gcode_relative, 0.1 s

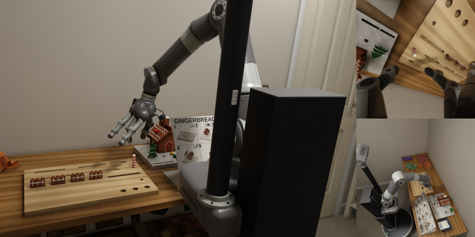R 577 205 163, 16 21 -96, -60 80 8, 63, tips 0 -53 176, 30 125 157, 0 33 178, -30 124 157. Base. Camera -630 497 594, 90 -36 -26, -35 -93 7

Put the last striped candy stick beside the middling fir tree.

G91 G1 X-1.3 Y0.6 Z-12.9 A0.0 B0.0 C0.0 S42.2
M100 (thumb) 0.0 2.8 0.0
M100 (middle) 0.0 -3.8 0.0
